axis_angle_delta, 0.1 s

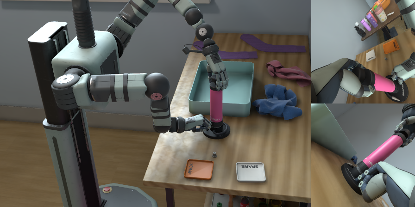R 474 104 20, 56 31 -77, 67 37 64, 0, tips 17 37 68, 20 37 104, 5 36 63, -8 34 56. L 499 129 223, -1 0 -100, -69 72 0, 48, tips 13 -13 104, 18 -72 106, 3 -75 105, -10 -76 102. Base. Camera 832 -1400 1158, -30 78 -54, 95 31 -7

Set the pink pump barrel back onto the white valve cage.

right position: -0.4 0.1 -0.8; rotation: -0.71 0.54 0.44 1.1; thumb: 0.0 0.0 0.0; index: -0.4 -0.7 -0.4; middle: 0.0 0.0 0.0; ring: 0.0 0.0 0.0
left position: 0.3 0.1 -0.1; rotation: 0.00 0.00 1.00 27.0; gripper: 4.5; thumb: 0.1 -0.1 0.1; index: -0.1 0.4 0.0; middle: 0.0 -0.1 0.0; ring: 0.0 0.1 0.0
base: 0.0 0.0 0.0
